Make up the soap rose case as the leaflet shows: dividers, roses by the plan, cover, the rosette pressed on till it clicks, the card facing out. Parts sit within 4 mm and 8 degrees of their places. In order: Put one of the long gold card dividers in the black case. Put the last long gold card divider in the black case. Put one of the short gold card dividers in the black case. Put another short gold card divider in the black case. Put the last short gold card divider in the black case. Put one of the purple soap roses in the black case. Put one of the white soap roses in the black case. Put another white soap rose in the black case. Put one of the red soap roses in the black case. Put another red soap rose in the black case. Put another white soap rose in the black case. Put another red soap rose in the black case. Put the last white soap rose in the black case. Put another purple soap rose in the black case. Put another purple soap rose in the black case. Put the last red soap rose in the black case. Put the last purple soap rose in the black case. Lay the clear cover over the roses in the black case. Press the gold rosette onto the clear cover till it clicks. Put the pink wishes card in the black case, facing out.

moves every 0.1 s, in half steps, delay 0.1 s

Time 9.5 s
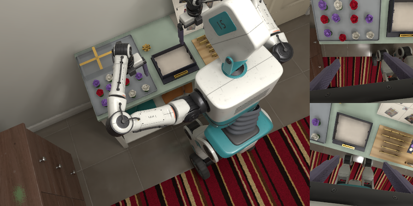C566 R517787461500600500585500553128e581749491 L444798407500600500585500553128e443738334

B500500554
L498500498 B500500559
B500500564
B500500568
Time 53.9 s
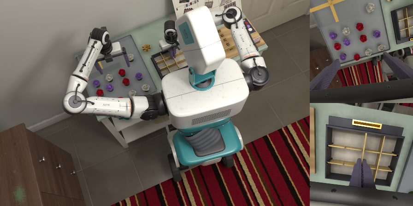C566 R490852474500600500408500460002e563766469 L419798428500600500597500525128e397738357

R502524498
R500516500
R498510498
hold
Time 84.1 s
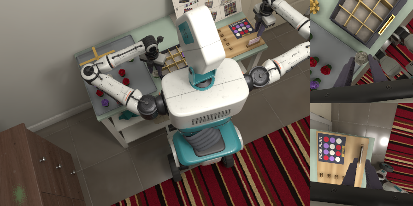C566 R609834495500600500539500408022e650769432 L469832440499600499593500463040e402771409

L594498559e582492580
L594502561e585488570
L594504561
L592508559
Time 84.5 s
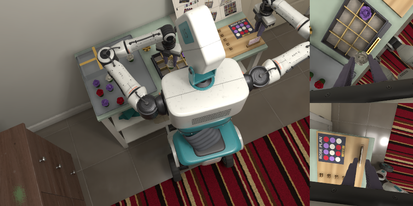C566 R609834495500600500539500408022e650769432 L493831454499600499593500463040e425768431

L588514558
L581520553
L558522539
L532522524
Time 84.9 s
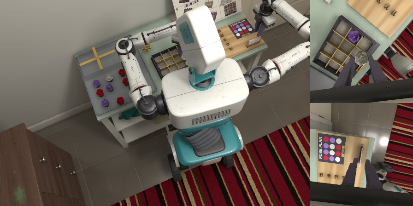C566 R609834495500600500539500408022e650769432 L510833465499600499593500463040e440770438

L511516511
hold
L500502500
hold
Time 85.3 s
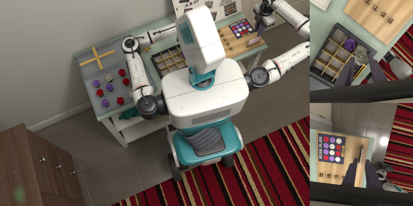C566 R609834495500600500539500408022e650769432 L514836468500600500593500463040e445771439

L500502500
L500514500
L500528500
L500538500
L500542500
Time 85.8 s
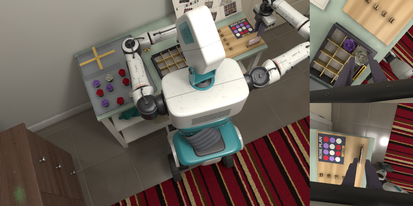C566 R609834495499600500539500408022e650769432 L514840467500600500593500463040e444773439

L500544500
L500540500e502514500
L500530500
L500516500
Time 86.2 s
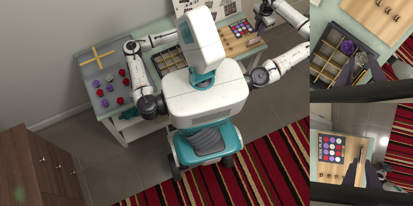C566 R609834495499600500539500408022e650769432 L514850467500600500593500463040e445778439

L500508500
hold
hold
L498502500500500500514
L498502500500500502506
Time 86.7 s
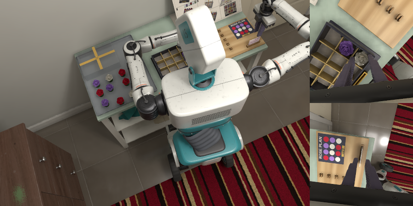C566 R609834495499600500539500408022e650769432 L514851468500600500593500463040e445779439

hold
hold
hold
hold
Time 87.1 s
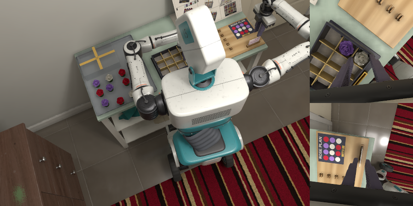C566 R609834495499600500539500408022e650769432 L514851467499600500593500463046e445778439

L500492500
L500474500
L486460502
L459456507
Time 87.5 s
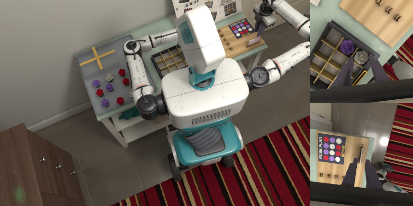C566 R609834495499600500539500408022e650769432 L514847468499600500593501463046e445777439

L430464510
L408476514
L400486515500500500510e422488463
L396492514
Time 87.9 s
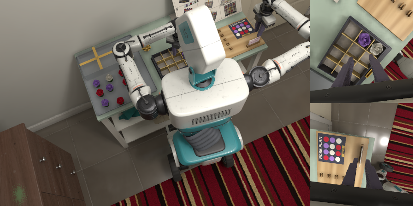C566 R609834495499600500539500408022e650769432 L494840471500600500593500463046e429773433

L396494514
L396496514
L396498514
L396500514
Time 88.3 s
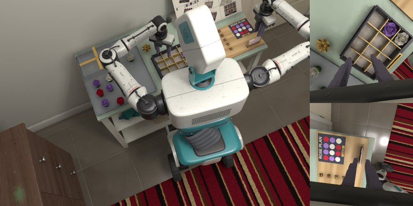C566 R609834495499600500539500408022e650769432 L472839474500600500593500463056e415773424

L396502514e455498457
L396502514e460496459
L396504514e464498460
L396506516
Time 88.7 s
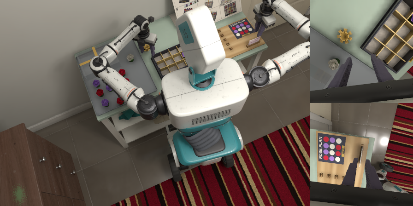C566 R609834495499600500539500408022e650769432 L449840477500600500593500463056e406773415

L399510517
L406514514
L424518510
L451522507
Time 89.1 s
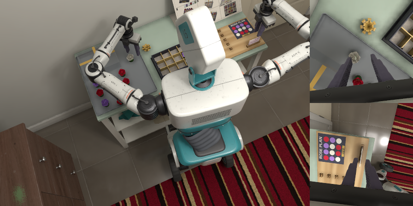C566 R609834495499600500539500408022e650769432 L429843480500600500593500463056e402775410

L475518505
hold
hold
hold
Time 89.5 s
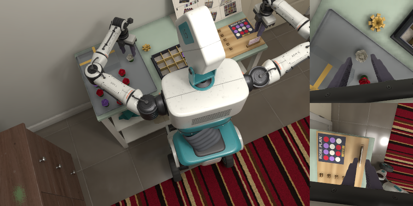C566 R609834495499600500539500408022e650769432 L426845481500600500593500463056e402776409

L498516498
L496532496
L498536496500500498500
L500530498e500506500
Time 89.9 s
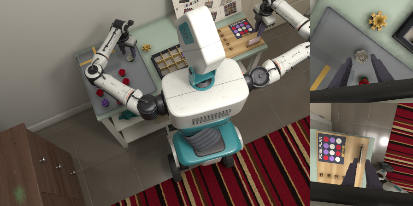C566 R609834495500600500539500408022e650769432 L425850480500600500593500463056e402778409

L500518500
L500506500
hold
L500500500500500500480
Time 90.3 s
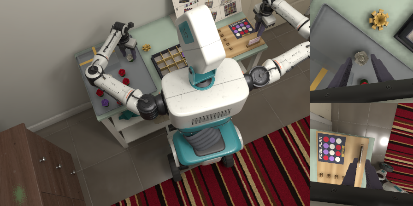C566 R609834495500600500539500408022e650769432 L425853480500600500593500463056e402778409

hold
hold
hold
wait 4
L500482500
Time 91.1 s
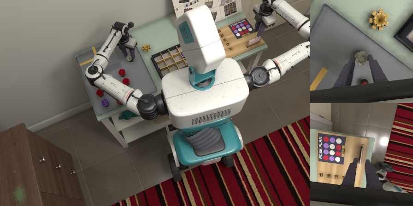C566 R609834495499600500539500408022e650769432 L425853480500600500593500463040e402778409

L502460500
L514436500
L530422497
L557428496
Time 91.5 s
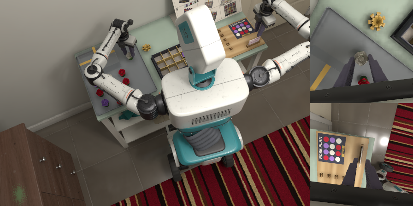C566 R609834495500600500539500408022e650769432 L427845480500600500593500463040e402776409

L581446495e519470524
L597464493
L602476491
L604488492
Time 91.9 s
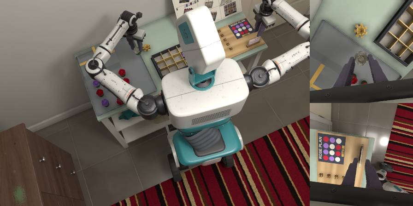C566 R609834495500600500539500408022e650769432 L443832479500600500593500463040e405770413

L605494494
L605500494
L606502492
L606504492e554494542
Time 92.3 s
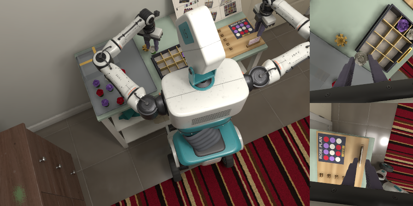C566 R609834495500600500539500408022e650769432 L465831477499600500593500463040e414769423

L603506494e558492541
L597512495
L587518494
L561520495
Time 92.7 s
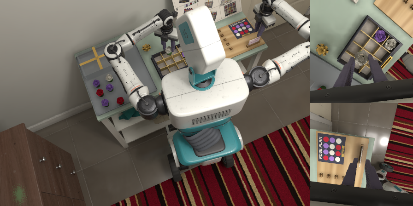C566 R609834495500600500539500408022e650769432 L488832475500600500593500463040e427768432

L534520498
L516514500
hold
hold
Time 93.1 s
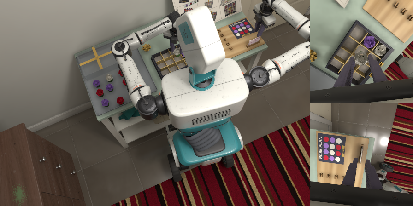C566 R609834495500600500539500408022e650769432 L497836475500600500593500463040e433771435

hold
L498514500
L498528500500498502500
L498540500
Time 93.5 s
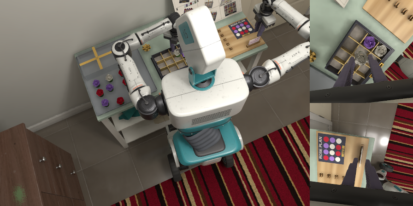C566 R609834495499600500539500408022e650769432 L497839475500600500593500463040e433772435

L500544500
L500544500
L498540498
L500530500
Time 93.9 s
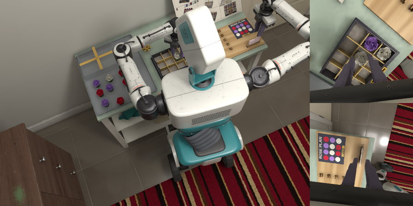C566 R609834495499600500539500408022e650769432 L497848474499600500593501464040e433776435

L500518500
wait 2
L500500500500500500515
L500500500500500500506
hold
